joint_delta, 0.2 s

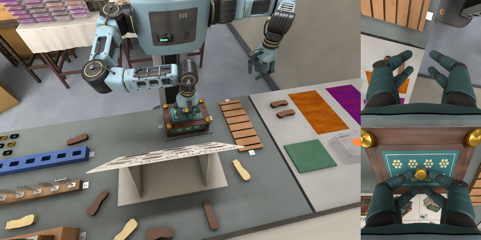R joints 76 20 -81 101 78 -96 -9, 412 -4 101, -1 2 -100, 2 100 2, 28, tips 19 -22 131, 19 22 131, -19 13 129, -19 -12 128. L joints 106 98 -95 137 -83 99 -127, 312 342 180, 0 0 -100, -97 -23 0, 31, tips 18 23 131, 19 -23 131, -19 -23 131, -19 23 131. Torso joints 665. Base. Camera 840 -119 691, -56 11 -82, 20 98 -1

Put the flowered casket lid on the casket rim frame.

R526496524505526468508506t500497500i500502500m500510502r500489502 L500500500500500500500501t500499500i500500500m500500499r500500500 B500500500
